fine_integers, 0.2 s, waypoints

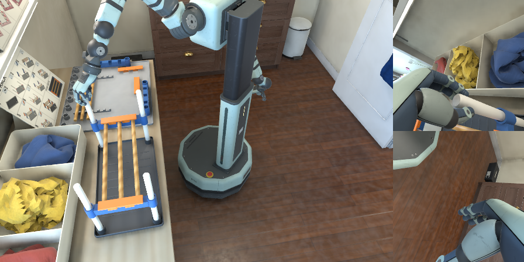R -97 -347 558, -15 -52 -84, 96 12 -25, 81, tips 13 -10 103, 18 89 104, 3 90 105, -11 90 102. L 189 678 1115, 0 4 -100, -1 -100 -4, 13, tips 12 -27 104, 20 -53 105, 5 -52 105, -8 -36 46. Base. Camera -639 1114 1854, 39 -55 -74, -82 -58 0
-9668,-34703,55767,17861,21756,-7636,8060,1254,-1036,10329,1775,8900,10427,331,8963,10528,-1055,8991,10218,18901,67840,111494,-31036,116,20,1300,1234,-2701,10440,2013,-5297,10521,459,-5225,10535,-827,-3598,4647,0,0,0

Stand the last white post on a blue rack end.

-9663,-34700,55760,17862,21758,-7636,8060,1251,-1033,10330,1776,8897,10428,329,8961,10529,-1056,8988,10219,18916,67871,111594,-31038,114,17,22,1234,-2601,10440,2013,-5197,10521,459,-5125,10535,-824,-3555,4681,-15,6,2
